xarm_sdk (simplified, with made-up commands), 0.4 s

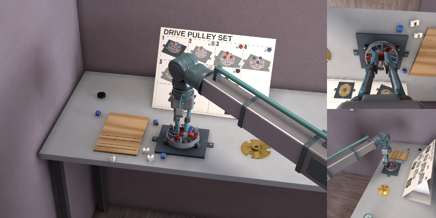R 693 -435 101, 0 0 -100, 99 11 0, 14. Base. Camera 457 972 1185, 17 -80 -58, -98 -20 0
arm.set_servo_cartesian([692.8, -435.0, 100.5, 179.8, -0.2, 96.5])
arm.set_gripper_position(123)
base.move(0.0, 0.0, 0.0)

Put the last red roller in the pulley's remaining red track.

arm.set_servo_cartesian([707.0, -494.3, 85.5, 180.0, 0.1, 120.9])
arm.set_gripper_position(0)
base.move(-0.1, 0.0, 0.0)
